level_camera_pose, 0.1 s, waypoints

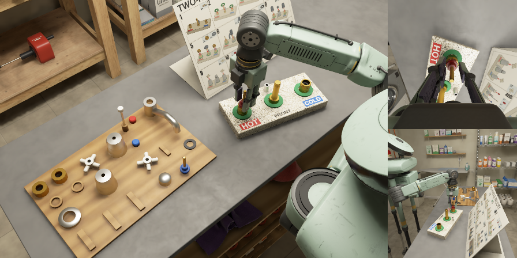R 128 853 739, 0 100 0, -66 0 75, 29. Base. Camera 943, -1 80 60, 100 1 0
R532713435500600500434500575029 B500500500

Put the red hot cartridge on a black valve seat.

R532714435500600500435500576032
